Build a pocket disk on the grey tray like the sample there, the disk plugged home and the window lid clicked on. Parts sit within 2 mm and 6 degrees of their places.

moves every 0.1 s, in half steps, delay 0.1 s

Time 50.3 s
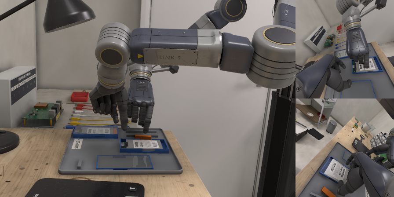C513 R501567451499600498509498400032t516514612i516578611m506543574r490540566l479539560e522523550 L486555428519597512550501414025t515481624i515426625m507456575r490459566l479461560e559507387

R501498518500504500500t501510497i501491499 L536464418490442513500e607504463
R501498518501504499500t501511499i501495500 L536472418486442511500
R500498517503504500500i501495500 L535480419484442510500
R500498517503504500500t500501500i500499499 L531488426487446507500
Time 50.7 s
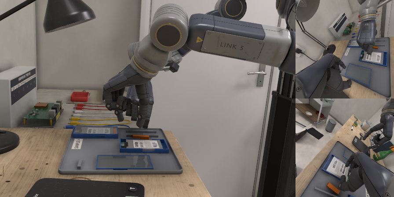C513 R501567454499600500506500400015t517526606i517569608m506543574r490540566l479539560e522523553 L493548409505600508583500444025t515481624i515426625m507456575r490459566l479461560e584508379

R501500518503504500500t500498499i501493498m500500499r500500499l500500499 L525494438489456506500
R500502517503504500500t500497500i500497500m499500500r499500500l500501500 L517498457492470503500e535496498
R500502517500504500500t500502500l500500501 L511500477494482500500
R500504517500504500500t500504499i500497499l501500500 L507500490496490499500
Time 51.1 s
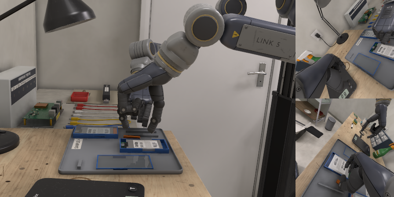C513 R501567458499600502503502400013t517526606i518564607m506543574r490540566l479539559e523524555 L498547396500600501596500470025t515481624i515426625m507456575r490459566l479461560e598509378

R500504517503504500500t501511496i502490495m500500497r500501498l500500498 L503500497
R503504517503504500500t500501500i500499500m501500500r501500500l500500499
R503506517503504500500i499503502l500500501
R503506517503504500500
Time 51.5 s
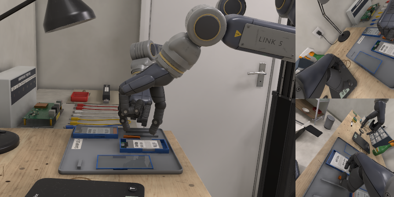C513 R501568461499600503500503400002t518533604i519558605m506543572r490540565l479539558e525525558 L498547395501600500596500473025t515481624i515426625m507456575r490459566l479461560e599509378

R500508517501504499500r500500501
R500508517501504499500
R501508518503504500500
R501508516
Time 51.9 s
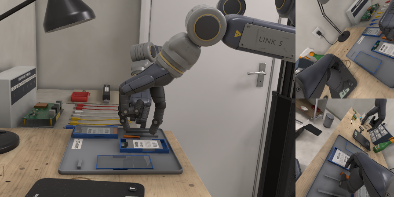C513 R501570464500600505497505400010t517529606i518564608m507543574r490540566l479539560e526526560 L498547395501600500596499473025t515481624i515426625m507456575r490459566l479461560e599509378

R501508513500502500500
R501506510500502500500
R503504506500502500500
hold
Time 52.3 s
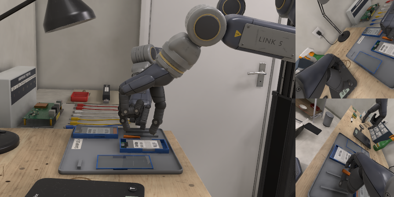C513 R500572466500600505495505400010t517529606i518564608m507543574r490540566l479539560e528527561 L498547395501600500596499473025t515481624i515426625m507456575r490459566l479461560e599509378

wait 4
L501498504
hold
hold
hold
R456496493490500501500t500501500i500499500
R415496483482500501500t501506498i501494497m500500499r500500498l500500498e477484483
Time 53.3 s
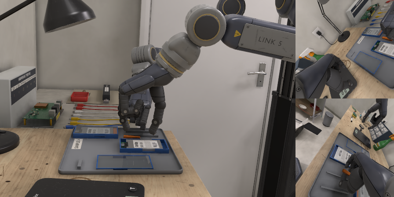C513 R501572466500600505495505400010t517529606i518564608m507543574r490540566l479539560e528528561 L498547395501600500596499473025t515481624i515426625m507456575r490459566l479461560e599509378

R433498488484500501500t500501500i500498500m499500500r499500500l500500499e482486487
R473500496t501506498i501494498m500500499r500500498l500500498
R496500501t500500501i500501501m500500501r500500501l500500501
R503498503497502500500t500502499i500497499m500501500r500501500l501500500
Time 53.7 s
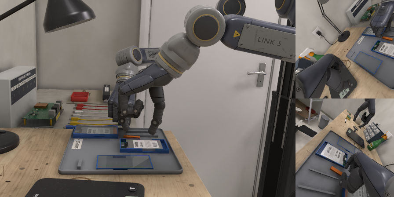C513 R488572463500600496495496400005t518532605i518561607m506543573r490540565l479539559e525525559 L498548395501600500596499473025t515481624i515426625m507456575r490459566l479461560e599509378

Rt499498501i499502501m500500501r500500501l500500501
R503500503500500500500t500499501
Rt500497501i500504501m500500501
R510502501499500501500t500498501
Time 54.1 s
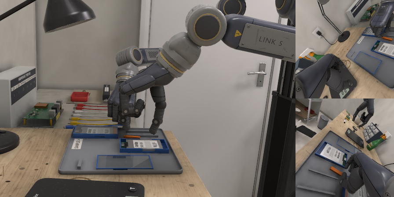C513 R488572463500600495494495400004t517533606i518561607m506543574r490540566l479539559e525525559 L498547395501600500596500473025t515481624i515426625m507456575r490459566l479461560e599509378

R516504501497500500500i500502500
R514510503497500500500
R511514503
R506518503
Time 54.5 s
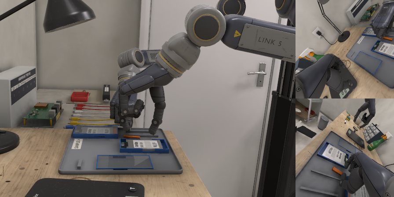C513 R490573463500600494494494400007t518531606i518563607m506543574r490540566l478539559e527527560 L498547395501600500596499473025t515481624i515426625m507456575r490459566l479461560e599509378

R503520503
R501518501
R501514501
R503508503
